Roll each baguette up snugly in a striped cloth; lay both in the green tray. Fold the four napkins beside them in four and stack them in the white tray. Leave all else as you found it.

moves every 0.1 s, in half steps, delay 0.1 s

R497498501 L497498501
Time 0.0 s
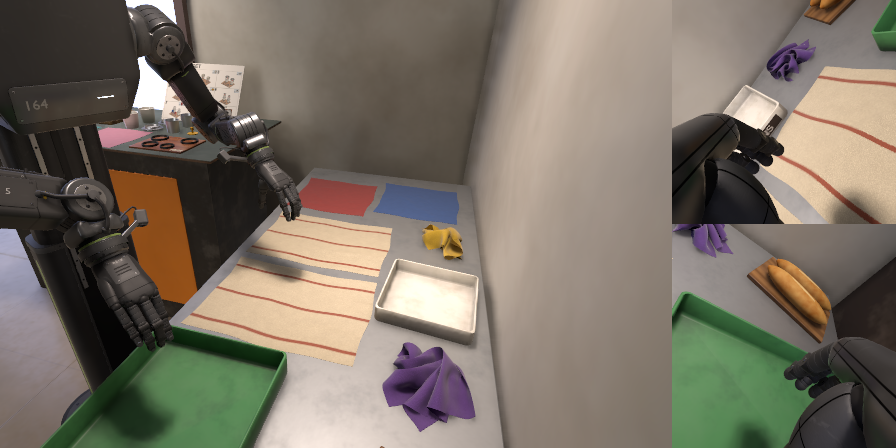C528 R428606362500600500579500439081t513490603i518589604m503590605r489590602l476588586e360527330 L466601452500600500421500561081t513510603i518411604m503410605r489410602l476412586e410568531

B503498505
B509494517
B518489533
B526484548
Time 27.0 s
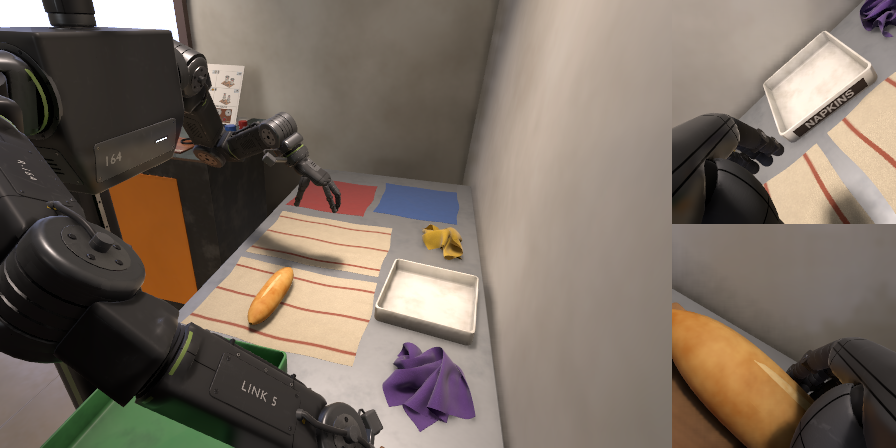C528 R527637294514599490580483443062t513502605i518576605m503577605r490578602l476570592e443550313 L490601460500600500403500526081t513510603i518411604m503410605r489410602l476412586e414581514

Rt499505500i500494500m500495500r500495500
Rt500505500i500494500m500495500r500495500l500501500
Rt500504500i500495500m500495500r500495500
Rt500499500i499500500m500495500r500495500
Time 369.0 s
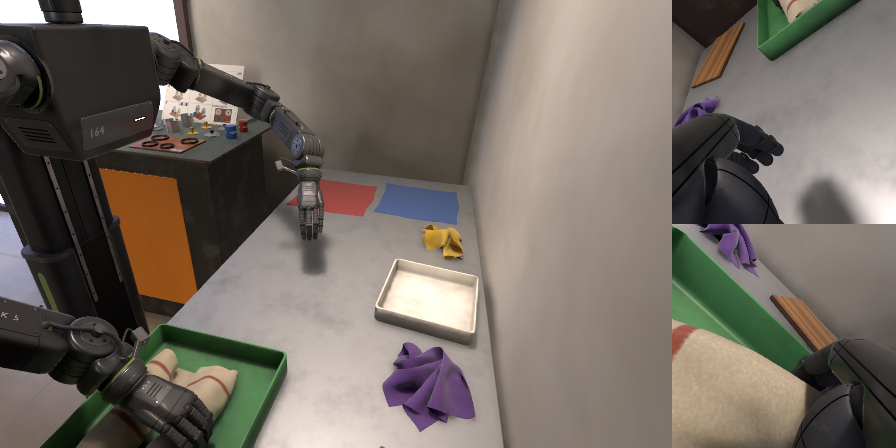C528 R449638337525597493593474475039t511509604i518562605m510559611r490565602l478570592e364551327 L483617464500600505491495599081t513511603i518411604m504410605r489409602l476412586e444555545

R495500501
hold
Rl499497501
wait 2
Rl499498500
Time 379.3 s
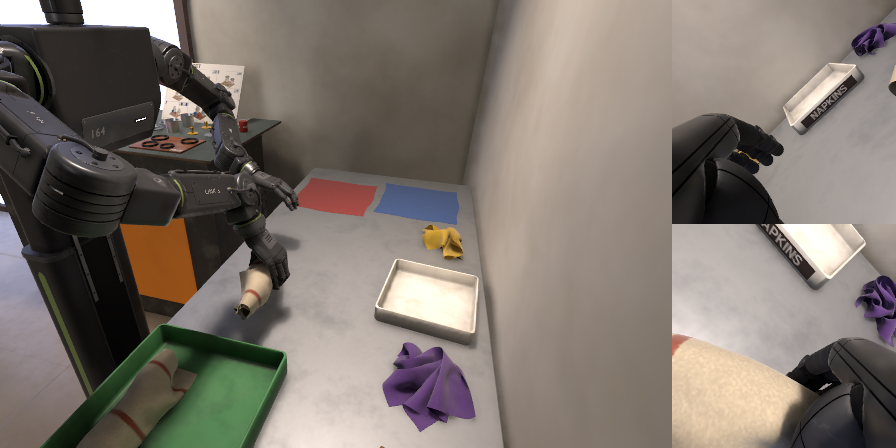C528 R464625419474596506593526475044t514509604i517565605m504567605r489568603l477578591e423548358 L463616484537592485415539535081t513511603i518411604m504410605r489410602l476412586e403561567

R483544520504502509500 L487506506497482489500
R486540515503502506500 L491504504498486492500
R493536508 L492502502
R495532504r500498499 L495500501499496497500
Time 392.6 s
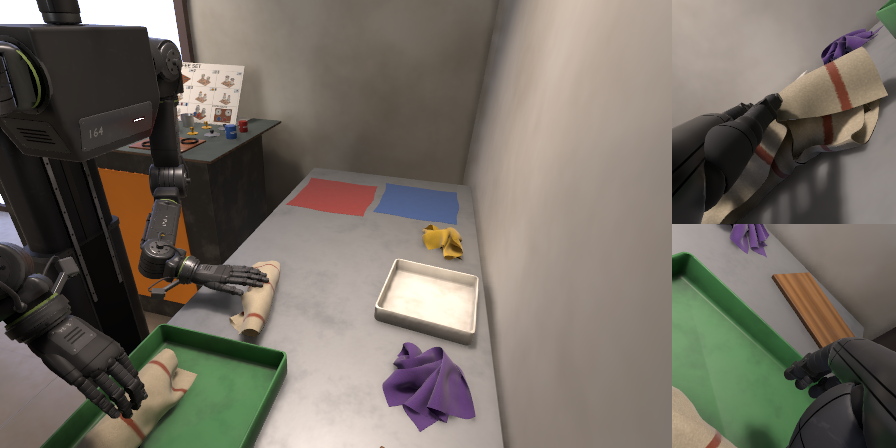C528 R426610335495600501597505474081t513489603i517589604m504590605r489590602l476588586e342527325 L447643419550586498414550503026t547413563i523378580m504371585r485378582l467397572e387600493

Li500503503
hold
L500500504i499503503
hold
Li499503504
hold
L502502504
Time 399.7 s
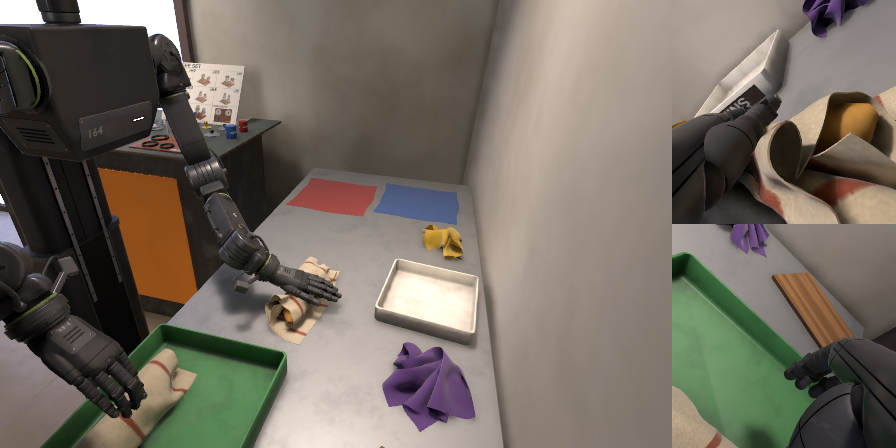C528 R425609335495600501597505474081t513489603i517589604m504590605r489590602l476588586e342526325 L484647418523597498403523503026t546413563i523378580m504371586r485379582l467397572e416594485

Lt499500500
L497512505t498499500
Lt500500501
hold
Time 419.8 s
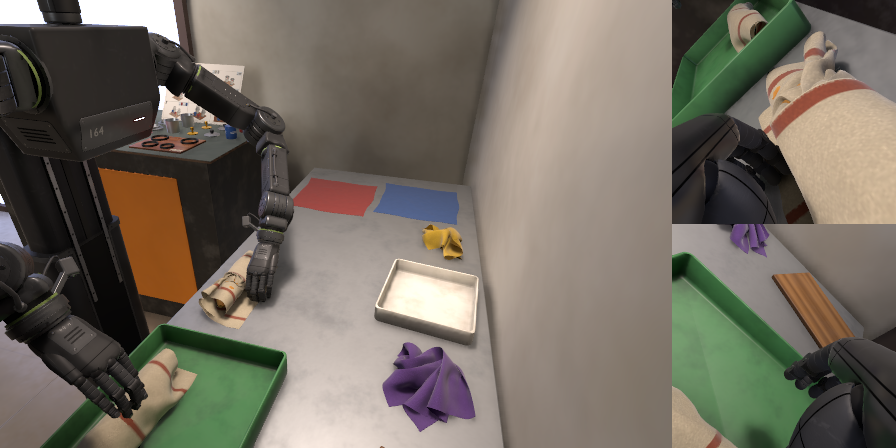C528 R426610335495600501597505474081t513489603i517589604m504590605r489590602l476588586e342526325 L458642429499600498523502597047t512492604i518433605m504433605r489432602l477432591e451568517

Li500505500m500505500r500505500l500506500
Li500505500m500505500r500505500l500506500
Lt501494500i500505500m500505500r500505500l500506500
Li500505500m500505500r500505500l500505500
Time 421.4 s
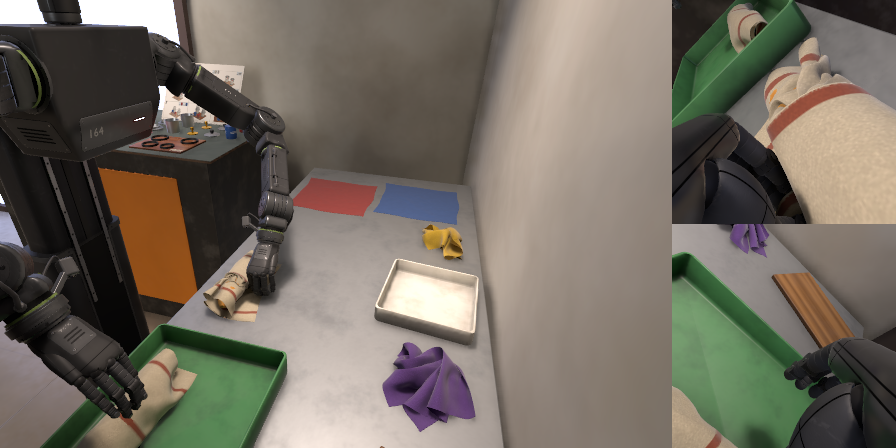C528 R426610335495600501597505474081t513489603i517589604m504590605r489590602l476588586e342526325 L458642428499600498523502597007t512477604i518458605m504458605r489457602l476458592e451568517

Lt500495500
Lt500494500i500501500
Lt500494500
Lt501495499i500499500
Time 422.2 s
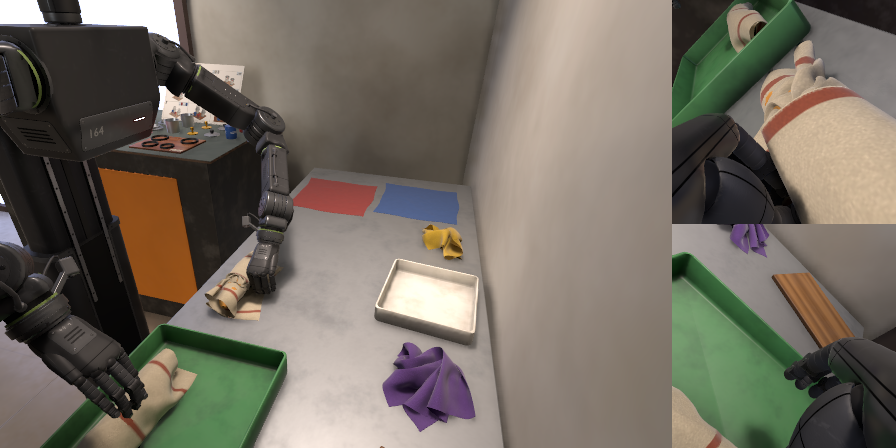C528 R426610335495600501597505474081t513489603i517589604m504590605r489590602l476588586e342526325 L458642428500600498523502597000t512471604i515459605m502463605r489462602l476460592e451568517

Li500513494
Lt503475489
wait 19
L500504504
L501502503
L506496501
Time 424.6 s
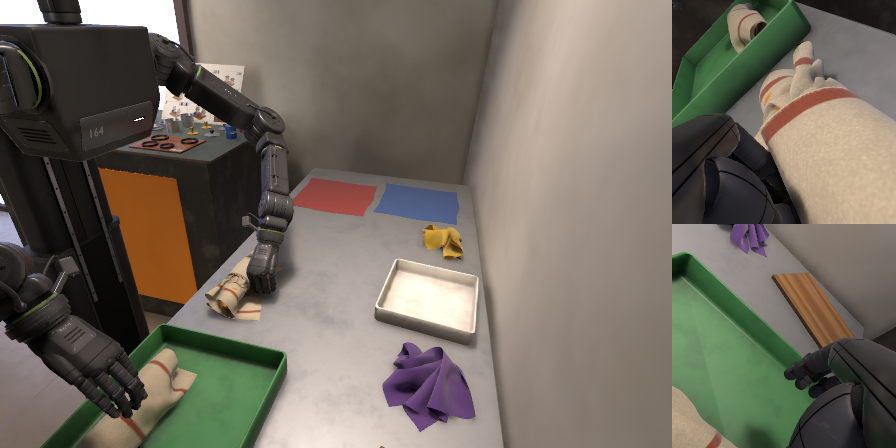C528 R426610335495600501597505474081t513489603i517589604m504590605r489590602l476588586e342526325 L458642428500600498523502597000t513470604i518460605m503464605r489462602l476460592e451568517

L512492500
L518490497
L525488496t503476490
L532490493
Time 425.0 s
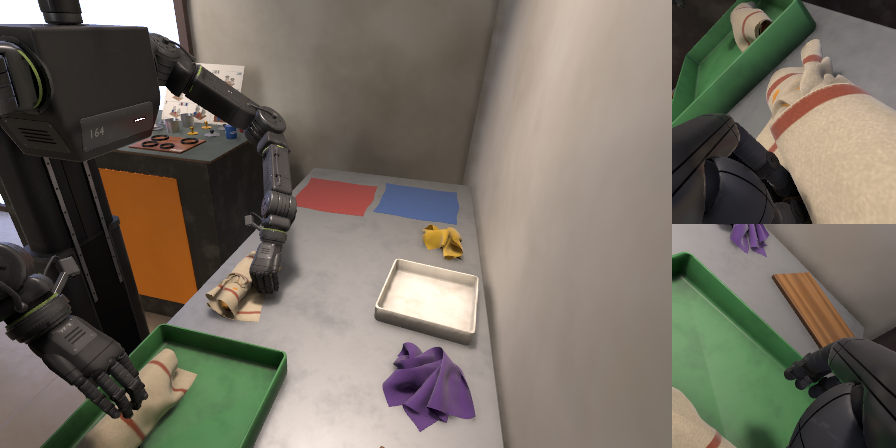C528 R426610335495600501597505474081t513489603i517589604m504590605r489590602l476588586e342526325 L460641428499600498523502597000t513469604i519460605m502463605r489462602l476460592e451567517

L540490491
L544492489i497514493m502506496
L547492488e512492472
L544494489
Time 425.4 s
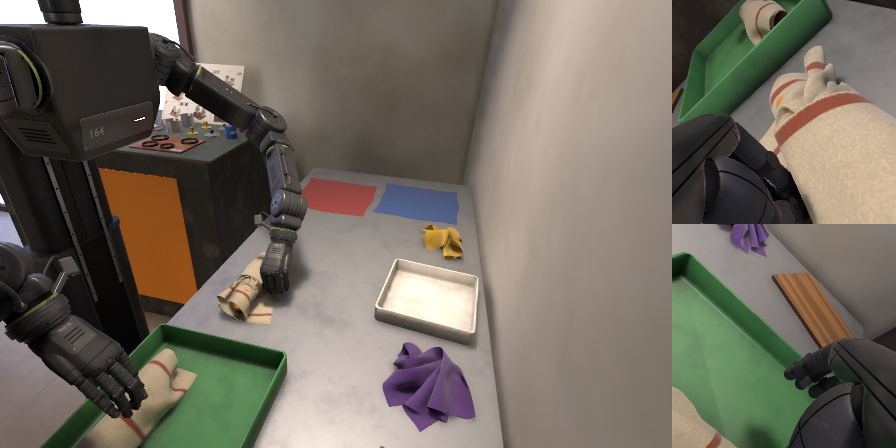C528 R426610335495600501597505474081t513489603i517589604m504590605r489590602l476588586e342526325 L467640426499600498523502597000t513468604i519459605m502463606r489462602l476460592e452567514

L540494491
L534494494
L523494497
L513496498
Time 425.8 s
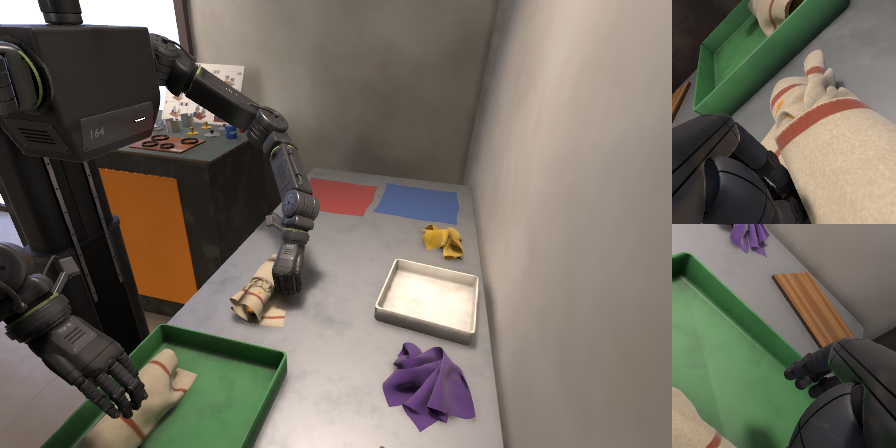C528 R426610335495600501597505474081t513489603i517589604m504590605r489590602l476588586e342527325 L473639424499600498523502597000t513468604i519459605m502462605r489462602l476460592e454566510

hold
hold
hold
L504500500500498500500
L512500500
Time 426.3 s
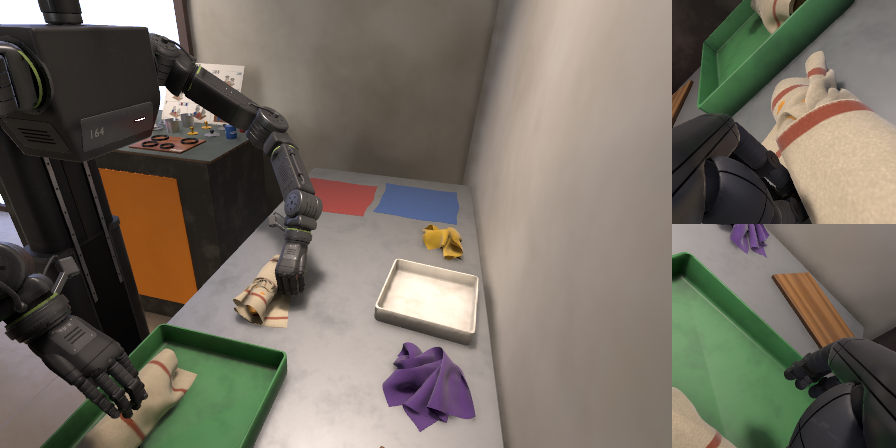C528 R426610335495600501597505474081t513489603i517589604m504590605r489590602l476588586e342527325 L475639424499600498523502597000t513468604i519459605m502462605r489462602l476460592e454566509

L524498495500496500500
L535498493500494500500
L548496489498492499500
L556498487498490499500
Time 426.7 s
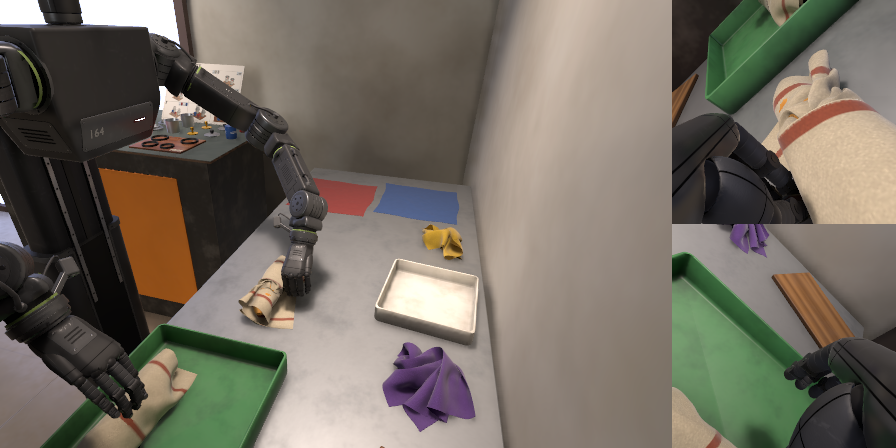C528 R426610335495600501597505474081t513489603i517589604m504590605r489590602l476588586e342527325 L479639423499600498520502598000t513468604i519459605m502462605r489462602l476460592e454566506

L563498484499490497500
L566498483501488498500
L565494485501488498500
L562494485500488500500
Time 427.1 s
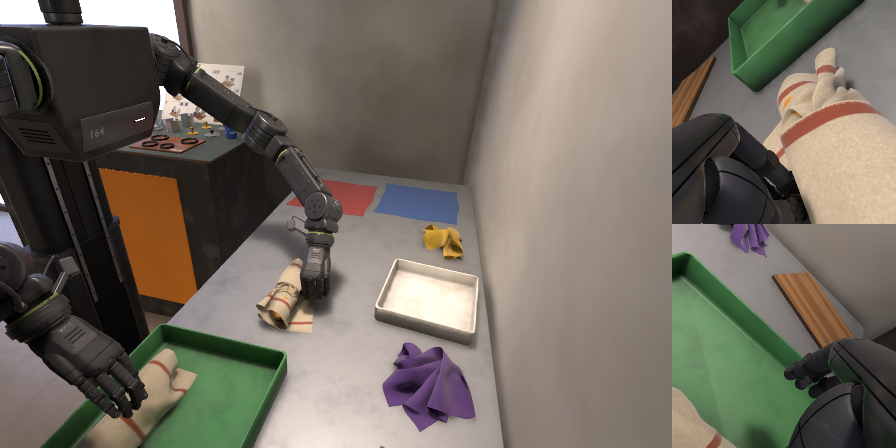C528 R426610335495600501597505474081t513489603i517589604m504590605r489590602l476588586e342527325 L490639420499600498514502599000t513468604i519459605m502462606r489462602l476460592e454566498

L554488488498490499500
L546482490498492499500
L535476493499492497500
L528470496499492497500
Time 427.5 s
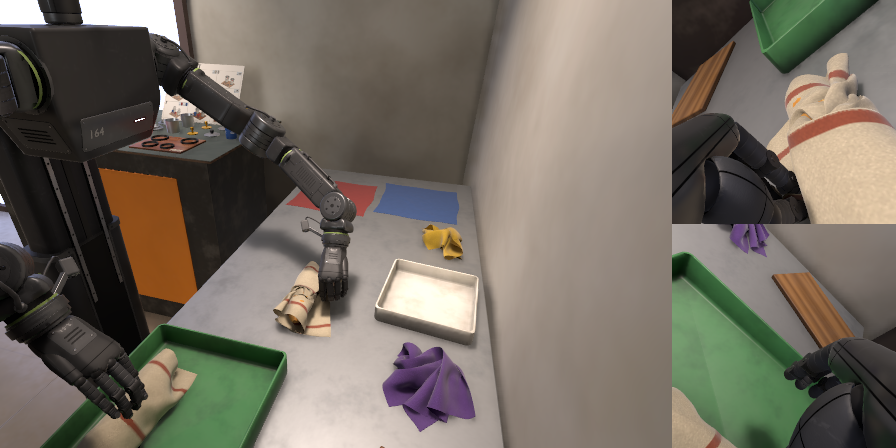C528 R426610335495600501597505474081t513489603i517589604m504590605r489590602l476588586e342527325 L499637417499600497509503600000t513467604i519459605m502462606r489462602l476460592e454565489

L523466497498494499500
L520464498498494499500
L518464497497494501500
L516464496498494499500
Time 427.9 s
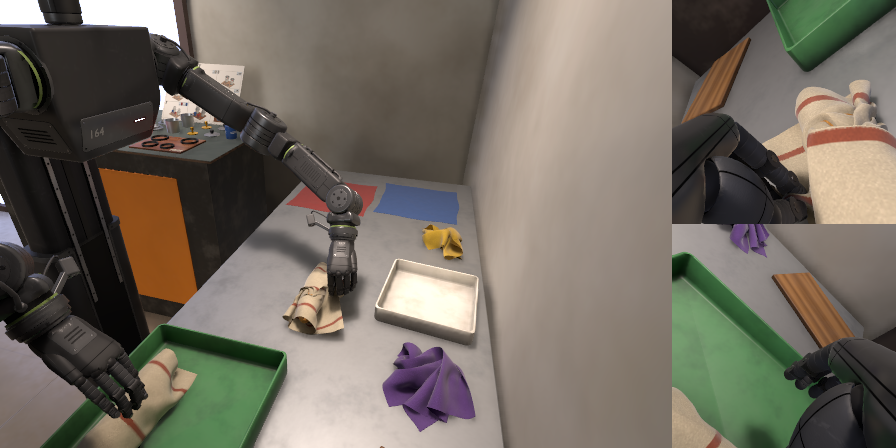C528 R426610335495600501597505474081t513489603i517589604m504590605r489590602l476588586e342527325 L503632416500600497505503600000t513467604i519459605m502462606r489462602l476460592e455562487

L515464497498496499500
L513468498498496499500e510480499
L509476501
L504482500497498501500
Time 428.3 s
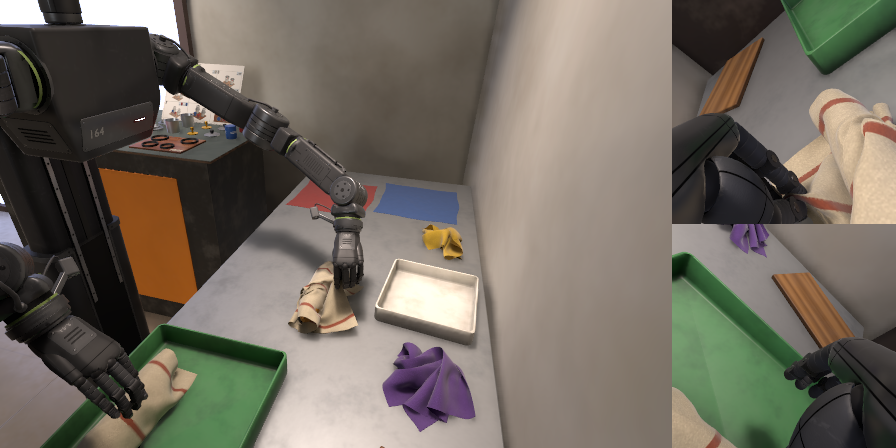C528 R426610335495600501597505474081t513489603i517589604m504590605r489590602l476588586e342527325 L506626416500600496503504600000t513467604i519459605m502462606r489462602l476460592e457559488

L502490501
hold
hold
hold
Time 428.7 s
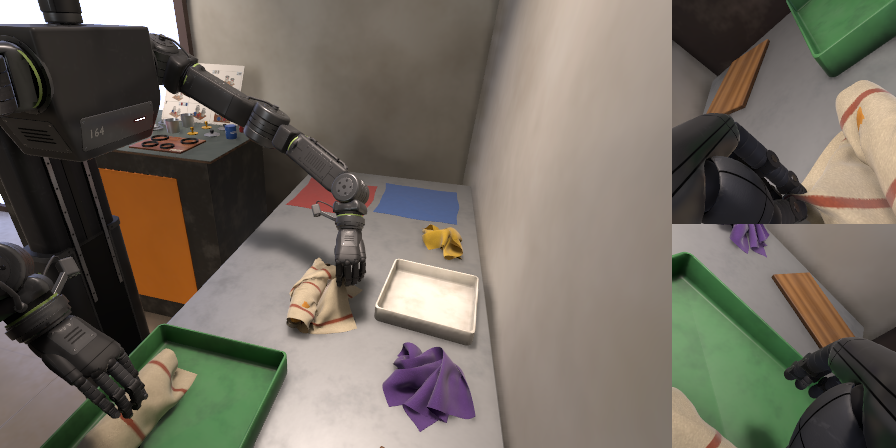C528 R426610335495600501597505474081t513489603i517589604m504590605r489590602l476588586e342526325 L507625415500600495502505600000t513467604i519459605m502462606r489462602l476460592e458558487

hold
hold
L495498504
hold
hold
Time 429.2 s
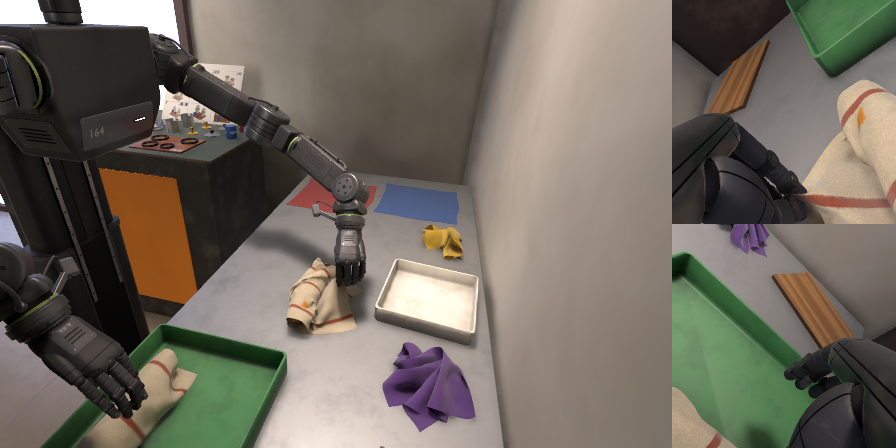C528 R426610335495600501597505474081t513489603i517589604m504590605r489590602l476588586e342526325 L507625415500600495502505600000t513467604i519459605m502462606r489462602l476460592e458558488

hold
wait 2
L499494502
L501488503500498500500
L503480502
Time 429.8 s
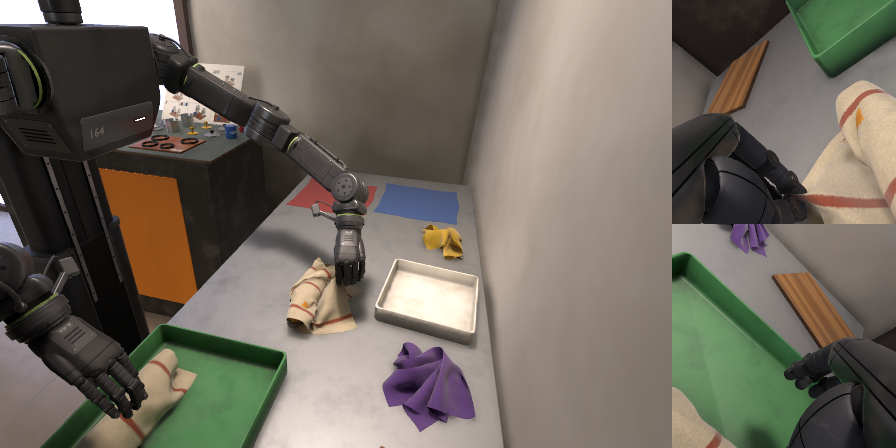C528 R426610335495600501597505474081t513489603i517589604m504590605r489590602l476588586e342526325 L506625415500600495502505600000t513467604i519459605m502462606r489462602l476460592e458558488

L506474501497496501500
L507470500496496500500
L507466500496496500500
L507466500496496500500
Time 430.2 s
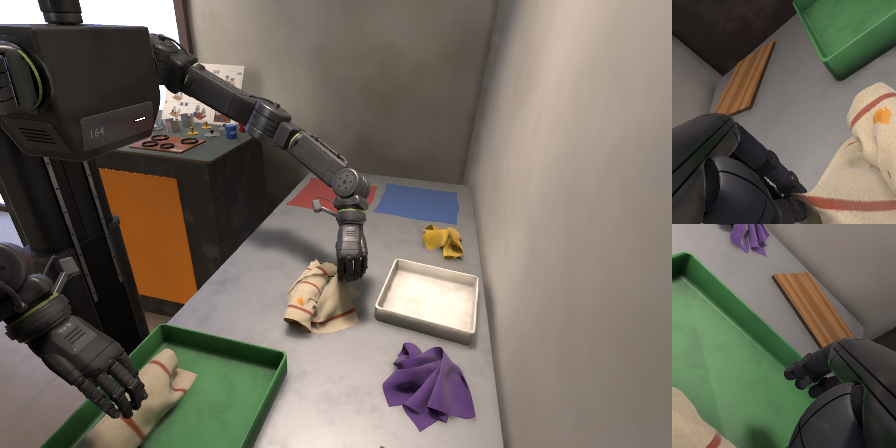C528 R426610335495600501597505474081t513489603i517589604m504590605r489590602l476588586e342526325 L508621415500600494500506600000t513467604i519459605m502462606r489462602l476460592e459557489

L507466500496496500500
L509466501497496501500
L509466501497496501500
L509466501497496501500
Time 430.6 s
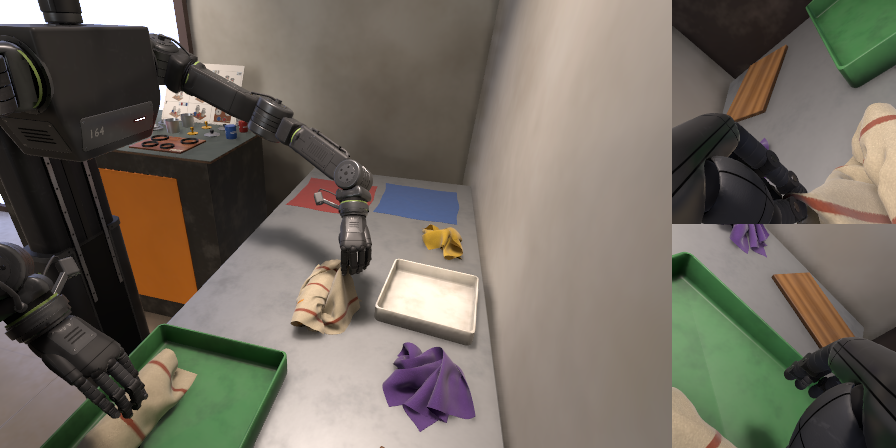C528 R426610335495600501597505474081t513489603i517589604m504590605r489590602l476588586e342526325 L509616415500600492498508600000t513467604i519459605m502462606r489462602l476460592e460555491

L506468501496496500500
L504474500
L503480502498498499500
hold
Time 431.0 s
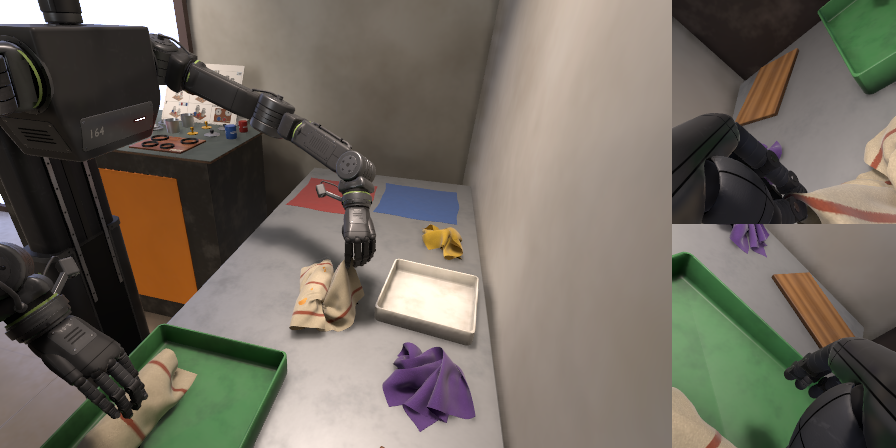C528 R426610335495600501597505474081t513489603i517589604m504590605r489590602l476588586e342526325 L511611414500600490496510599000t513467604i519459605m502462606r489462602l476460592e461553493

L501494503500498500500
hold
hold
hold
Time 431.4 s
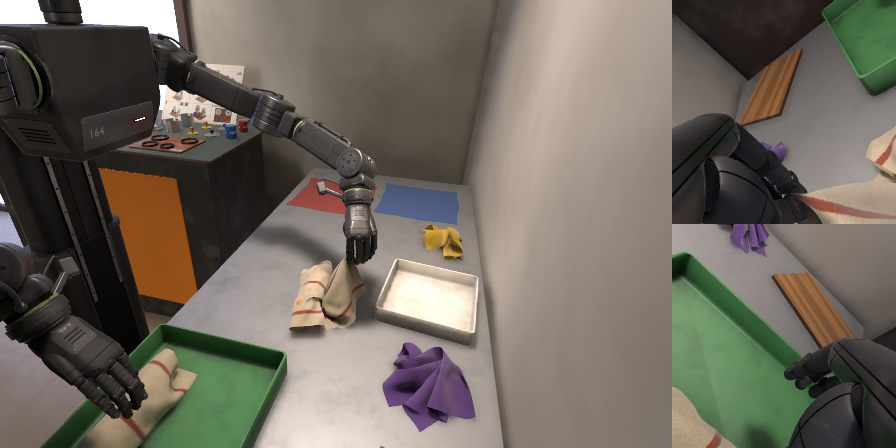C528 R426610335495600501597505474081t513489603i517589604m504590605r489590602l476588586e342526325 L511610414500600490495510599000t513467604i519459605m502462606r489462602l476460592e461552493

hold
hold
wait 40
L496496502
L498492503
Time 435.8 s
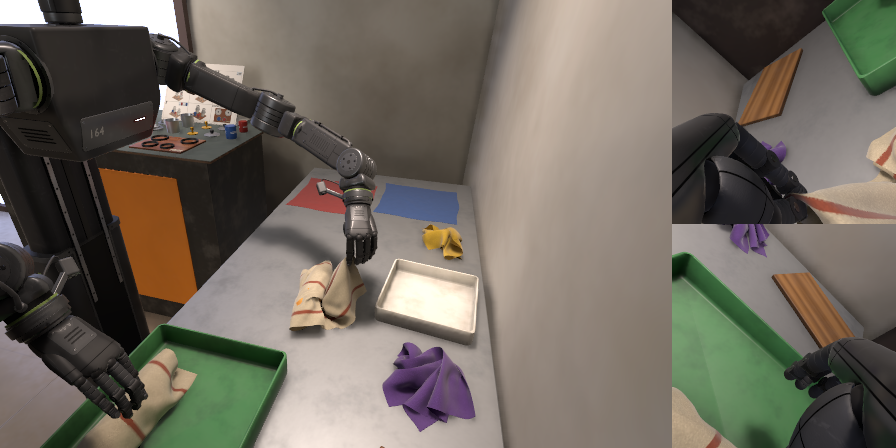C528 R426610335495600501597505474081t513489603i517589604m504590605r489590602l476588586e342526325 L511610414500600490495510599000t513467604i519459605m502462606r489462602l476460592e461552493

L499488502
L501480503
L502472501500498500500
L502466501e509478505
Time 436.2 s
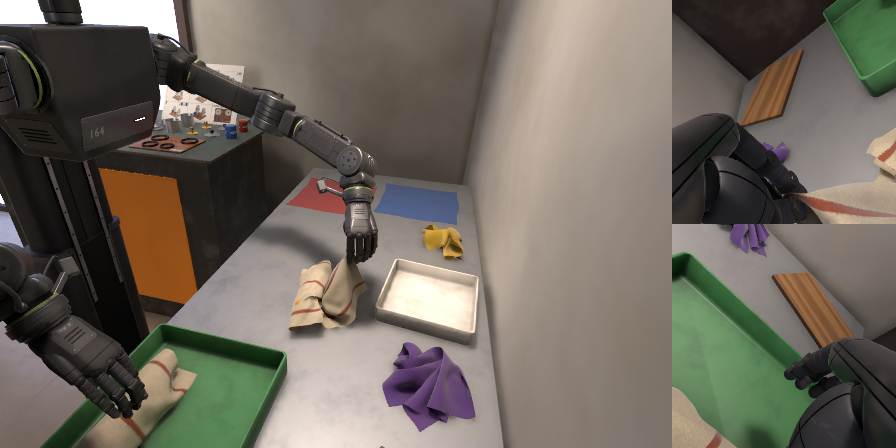C528 R426610335495600501597505474081t513489603i517589604m504590605r489590602l476588586e342526325 L511608414500600490495510599000t513467604i519459605m502462605r489462602l476460592e461552493

L502462501
L502460501500498500500
L503460502
L503460502500498500500
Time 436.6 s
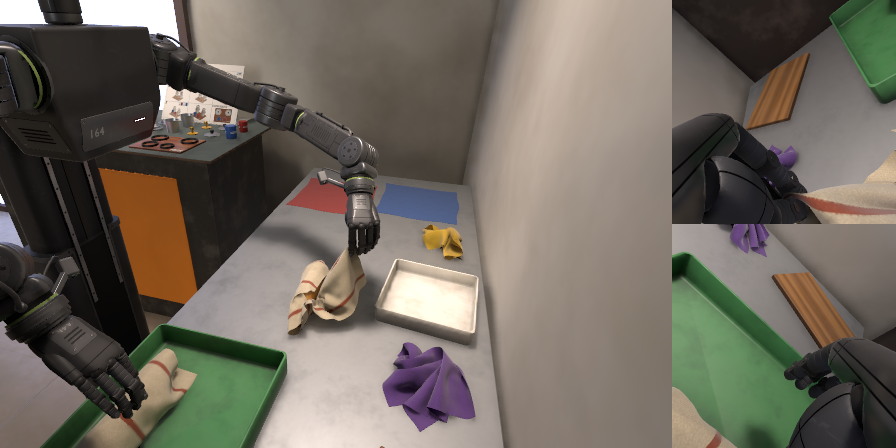C528 R426610335495600501597505474081t513489603i517589604m504590605r489590602l476588586e342527325 L512603414501600490494510599000t513467604i519459605m502462605r489462602l476460592e463548495

L503460502498498499500
L502462501
L502464501500498500500
L502470501499498502500
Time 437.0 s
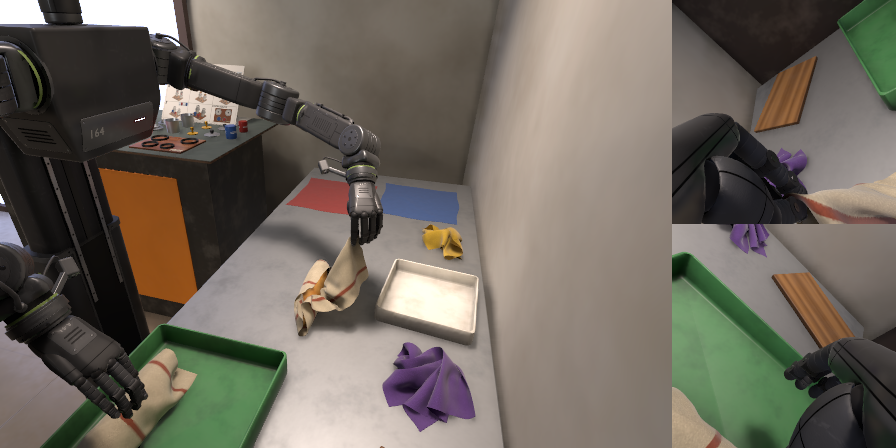C528 R426610335495600501597505474081t513489603i517589604m504590605r489590602l476588586e342527325 L513596414501599490493510599000t513467604i519459605m502462605r489462602l476460592e464545496

L502478501
hold
L499492502
hold
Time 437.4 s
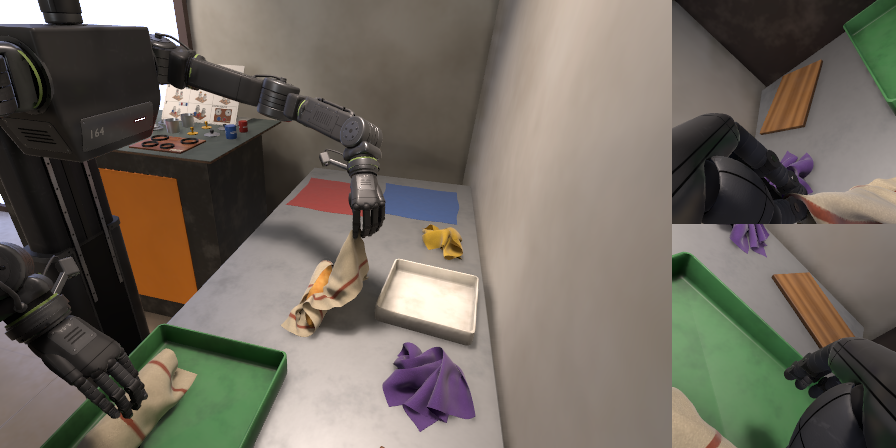C528 R426610335495600501597505474081t513489603i517589604m504590605r489590602l476588586e342527325 L514593413500599490492510599000t513467604i519459605m502462605r489462602l476460592e464544496

hold
hold
hold
hold
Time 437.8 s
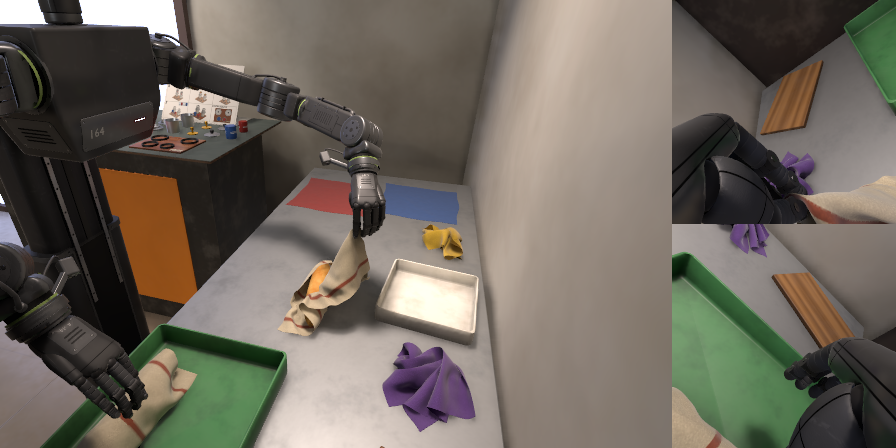C528 R426610335495600501597505474081t513489603i517589604m504590605r489590602l476588586e342527325 L514592413500599490492510599000t513467604i519459605m502462605r489462602l476460592e464544496

L498494503
L498490503
L498482503
L501476503
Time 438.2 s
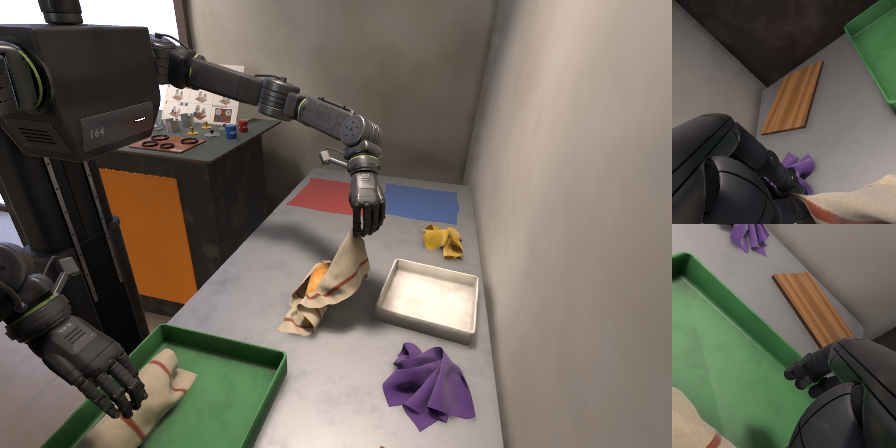C528 R426610335495600501597505474081t513489603i517589604m504590605r489590602l476588586e342527325 L514592413500599490492510599000t513467604i519459605m502462605r489462602l476460592e464543496

L501470503
L501468503
L501466503
L501464503
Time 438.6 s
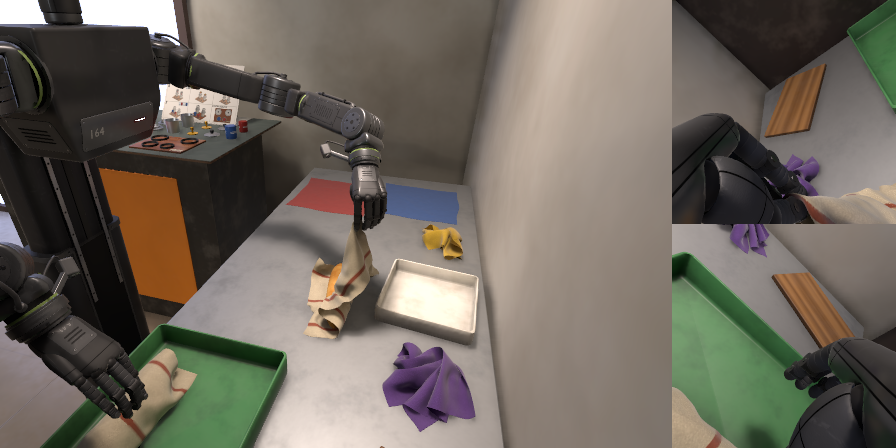C528 R426610335495600501597505474081t513489603i517589604m504590605r489590602l476588586e342527325 L514588413500599490492510599000t513467604i519459605m502462606r489462602l476460592e465542496

L499464502
L499464502
L499466502
L501468503e505476496
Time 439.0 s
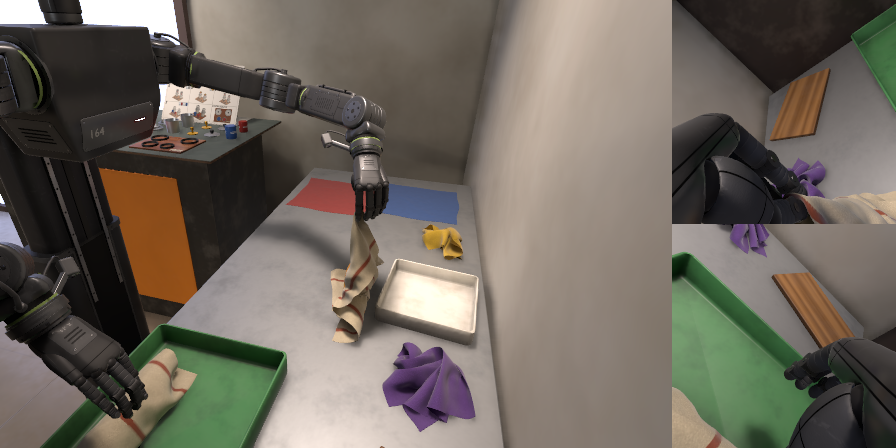C528 R426610335495600501597505474081t513489603i517589604m504590605r489590602l476588586e342526325 L514582413500599490492510599000t513467604i519459605m502462606r489462602l476460592e466539497

L501474503e503482495
L501482503
L499488502
hold
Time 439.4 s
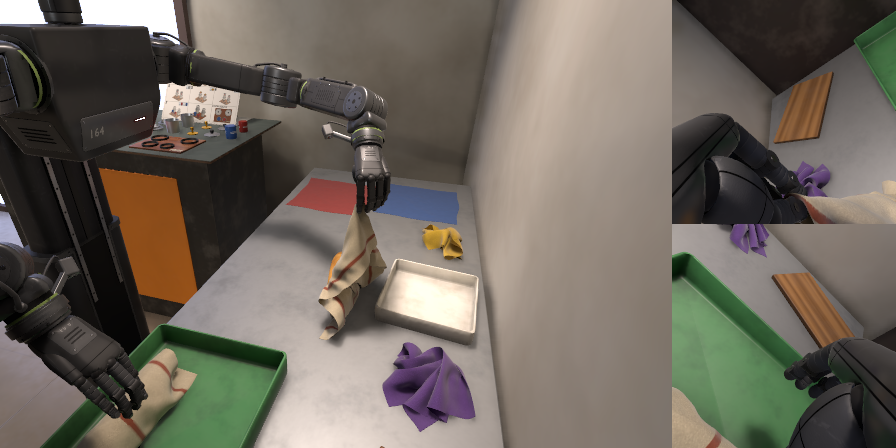C528 R426610335495600501597505474081t513489603i517589604m504590605r489590602l476588586e342526325 L515578413500599490492510599000t513467604i519459605m502462606r489462602l476460592e466536497

hold
hold
hold
hold
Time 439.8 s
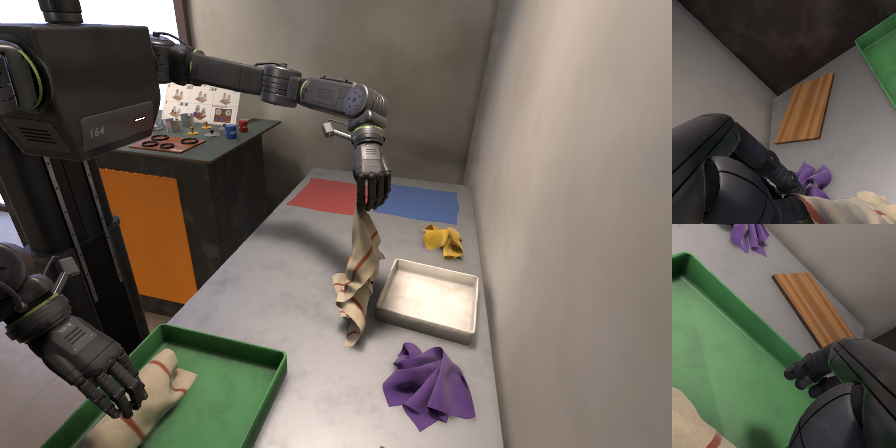C528 R426610335495600501597505474081t513489603i517589604m504590605r489590602l476588586e342526325 L515577413500599490492510599000t513467604i519459605m502462605r489462602l476460592e466536497

hold
hold
hold
hold
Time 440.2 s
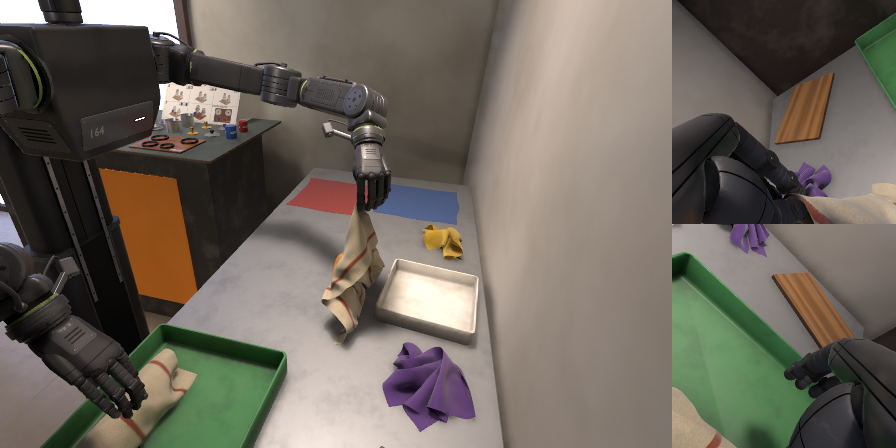C528 R426610335495600501597505474081t513489603i517589604m504590605r489590602l476588586e342526325 L515577413500599490492510599000t513467604i519459605m502462605r489462602l476460592e466536497

hold
hold
hold
hold
